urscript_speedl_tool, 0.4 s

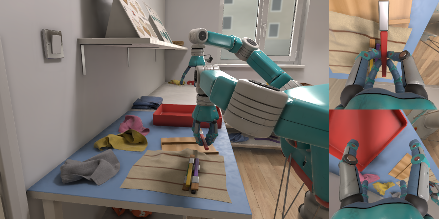R 153 142 1100, 0 100 0, -17 0 -98, 126, tips 0 -73 123, 72 0 123, 0 72 123, -72 0 123. L 131 287 710, 0 100 0, 72 0 69, 15, tips 0 14 122, 15 0 122, 0 -15 123, -14 0 123. Base. Camera 371, 0 24 97, 100 0 0

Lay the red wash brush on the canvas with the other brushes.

speedl(in_tool([0.000, 0.000, 0.000, 0.00, 0.00, 0.00]), a=5) # right
rq_move(0) # right
set_thumb([0.000, 0.000, 0.000]) # right
set_index([0.000, 0.000, 0.000]) # right
set_middle([0.000, 0.000, 0.000]) # right
set_ring([0.000, 0.000, 0.000]) # right
speedl(in_tool([-0.045, -0.110, 0.014, 0.00, 0.00, 0.27]), a=5) # left
rq_move(254) # left
set_thumb([0.000, 0.000, 0.000]) # left
set_index([0.000, 0.000, 0.000]) # left
set_middle([0.000, 0.000, 0.000]) # left
set_ring([0.000, 0.000, 0.000]) # left
set_base([0.000, 0.000, 0.000])
